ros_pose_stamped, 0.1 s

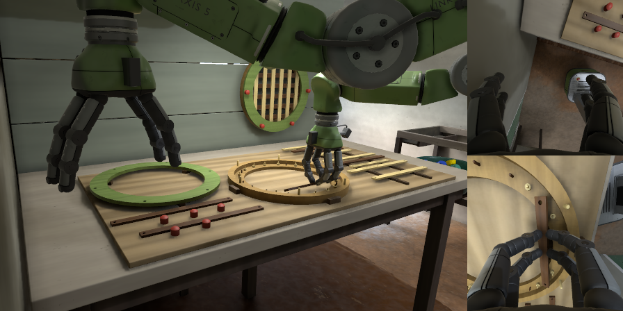R 509 -66 50, 0 0 -100, -97 25 0, 4, tips 18 -11 145, 18 9 144, -18 9 145, -18 -13 146. L 457 545 218, 0 0 -100, 0 -100 0, 126, tips 18 74 147, 18 -74 147, -18 -74 147, -18 74 147. Base. Camera 47 762 350, 67 -70 -25, -72 -70 3
right_pose: {position: {x: 0.5087, y: -0.0656, z: 0.0501}, orientation: {x: -0.612, y: 0.791, z: -0.001, w: 0.001}}
right_gripper: {position: 0.0040}
right_thumb: {thumb_x: 0.0183, thumb_y: -0.0112, thumb_z: 0.1447}
right_index: {index_x: 0.0184, index_y: 0.0088, index_z: 0.1442}
right_middle: {middle_x: -0.0184, middle_y: 0.0093, middle_z: 0.1446}
right_ring: {ring_x: -0.0184, ring_y: -0.0127, ring_z: 0.1463}
left_pose: {position: {x: 0.4574, y: 0.5447, z: 0.2180}, orientation: {x: 1.000, y: 0.000, z: -0.001, w: 0.001}}
left_gripper: {position: 0.1261}
left_thumb: {thumb_x: 0.0184, thumb_y: 0.0740, thumb_z: 0.1466}
left_index: {index_x: 0.0184, index_y: -0.0741, index_z: 0.1465}
left_middle: {middle_x: -0.0184, middle_y: -0.0741, middle_z: 0.1465}
left_ring: {ring_x: -0.0184, ring_y: 0.0741, ring_z: 0.1465}
base: {forward: 0.0000, left: 0.0000, turn_left: 0.000}

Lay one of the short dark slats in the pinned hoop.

right_pose: {position: {x: 0.5068, y: -0.0645, z: 0.0474}, orientation: {x: -0.609, y: 0.793, z: -0.001, w: 0.000}}
right_gripper: {position: 0.0005}
right_thumb: {thumb_x: 0.0183, thumb_y: 0.0026, thumb_z: 0.1376}
right_index: {index_x: 0.0184, index_y: -0.0043, index_z: 0.1386}
right_middle: {middle_x: -0.0184, middle_y: -0.0043, middle_z: 0.1387}
right_ring: {ring_x: -0.0184, ring_y: 0.0122, ring_z: 0.1320}
left_pose: {position: {x: 0.4574, y: 0.5450, z: 0.2179}, orientation: {x: 1.000, y: 0.000, z: 0.000, w: 0.000}}
